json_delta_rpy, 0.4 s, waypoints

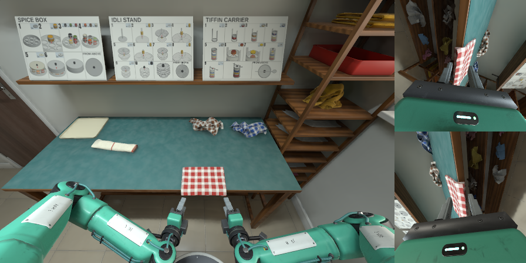R 378 -129 811, 91 10 -41, -41 -4 -91, 40. L 377 63 811, 89 -21 -40, 40 -5 91, 40. Base. Head 0 42. Camera 137 0 1466, 74 0 -67, 0 -100 0

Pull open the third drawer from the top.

{"right": {"position": {"x": 0.7, "y": 0.0, "z": -0.2}}, "left": {"position": {"x": 0.6, "y": 0.0, "z": -0.3}, "rotation": {"roll": 0.0, "pitch": 0.1, "yaw": 0.1}}, "base": {"forward": 0.9, "left": 5.7, "turn_left": 2.4}}
